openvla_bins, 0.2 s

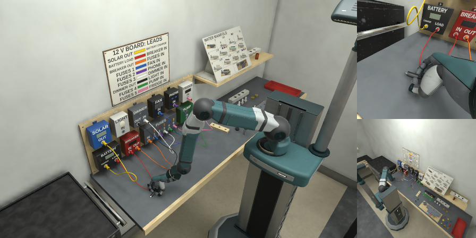R -130 403 1373, -28 95 13, -80 -31 52, 3, tips 18 34 107, 18 60 107, 6 43 74. Base. Camera 1951, 0 -82 -57

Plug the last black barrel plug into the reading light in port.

128 128 128 128 128 128 0 128 130 126 128 127 125 127 128 127 128 128 128
